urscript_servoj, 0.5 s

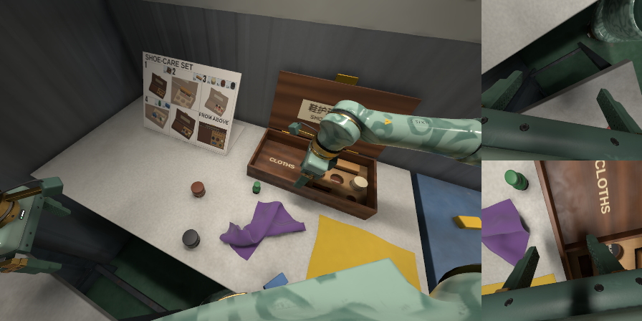R joints 73 66 -80 126 -134 92 -20, 397 -256 902, 9 13 -99, 79 -61 0, 71. L joints 98 85 -100 136 114 -101 3, 328 345 950, 0 0 -100, -98 -19 0, 110. Torso joints 319. Base. Head -12 52. Camera 147 -16 1348, 60 -13 -79, -21 -98 0
servoj([1.2701, 1.1526, -1.3948, 2.2007, -2.3344, 1.5975, -0.3462]) # right
rq_move(92) # right
servoj([1.7124, 1.4775, -1.7369, 2.3678, 1.9958, -1.7560, 0.0579]) # left
rq_move(0) # left
set_torso([0.319])
set_base([0.000, 0.000, 0.0000])
set_head([-0.2101, 0.9088])

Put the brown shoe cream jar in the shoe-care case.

servoj([1.3581, 0.6946, -1.4580, 2.0315, -2.4514, 1.8109, -0.1764]) # right
servoj([1.7121, 1.4782, -1.7370, 2.3675, 1.9954, -1.7543, 0.0562]) # left
set_base([0.000, 0.000, 0.0003])
set_head([-0.2086, 0.9085])
